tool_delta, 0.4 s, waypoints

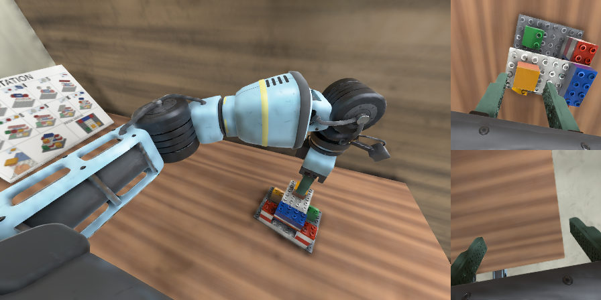R 405 254 -6, 1 100 0, 93 0 -36, 110. L 201 329 244, -1 100 0, -57 0 -82, 48. Base. Head 21 42. Camera 455, 0 67 74, 100 0 0

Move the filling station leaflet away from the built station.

R500500499501499500500 L448532447503507482503 B499500500
